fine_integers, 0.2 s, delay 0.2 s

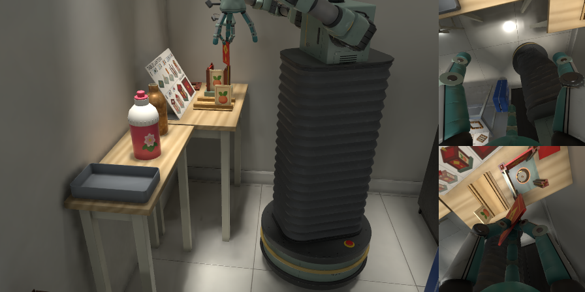R 336 -575 1056, 4 1 -100, -98 -18 -4, 1, tips 0 -10 147, 5 5 146, -6 5 145. L 448 69 1202, 0 0 -100, 0 -100 0, 142, tips 0 82 147, 71 -41 147, -71 -41 147. Base. Camera 762 1429 1465, -17 -88 -45, -98 19 -2
33566,-57538,105569,-23944,19859,-396,69,0,-954,14659,510,516,14597,-635,525,14536,44818,6856,120218,-31405,-17,30,14210,0,8200,14657,7109,-4105,14653,-7109,-4104,14653,0,0,0

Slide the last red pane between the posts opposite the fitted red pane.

31674,-64024,104860,-17843,25510,-723,0,0,400,13903,-821,-569,13566,752,-374,13634,44847,6885,120207,-31399,-19,33,14210,0,8202,14656,7110,-4105,14652,-7110,-4104,14653,-2,-2,0
